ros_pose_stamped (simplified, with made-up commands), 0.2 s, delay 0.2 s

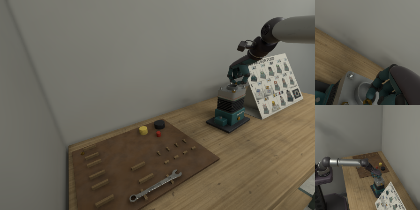R 591 -382 200, 0 0 -100, 99 -16 0, 2, tips 18 34 106, 18 58 108, 7 45 62, -10 42 56, -22 42 51. Base. Camera 178 225 417, 82 -41 -40, -48 -87 -9
pose: {position: {x: 0.5907, y: -0.3824, z: 0.2002}, orientation: {x: -0.763, y: -0.647, z: 0.001, w: 0.002}}
gripper: {position: 0.0024}
thumb: {thumb_x: 0.0177, thumb_y: 0.0339, thumb_z: 0.1063}
index: {index_x: 0.0184, index_y: 0.0578, index_z: 0.1077}
middle: {middle_x: 0.0066, middle_y: 0.0448, middle_z: 0.0624}
ring: {ring_x: -0.0103, ring_y: 0.0421, ring_z: 0.0561}
little: {little_x: -0.0219, little_y: 0.0416, little_z: 0.0508}
base: {forward: 0.0000, left: 0.0000, turn_left: 0.000}

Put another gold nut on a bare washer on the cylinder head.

pose: {position: {x: 0.5867, y: -0.4343, z: 0.2093}, orientation: {x: -0.819, y: -0.574, z: 0.003, w: 0.002}}
gripper: {position: 0.0000}
thumb: {thumb_x: 0.0181, thumb_y: 0.0399, thumb_z: 0.1037}
index: {index_x: 0.0194, index_y: 0.0518, index_z: 0.1046}
ring: {ring_x: -0.0106, ring_y: 0.0424, ring_z: 0.0560}
little: {little_x: -0.0215, little_y: 0.0416, little_z: 0.0507}
base: {forward: 0.0000, left: -0.0001, turn_left: 0.000}
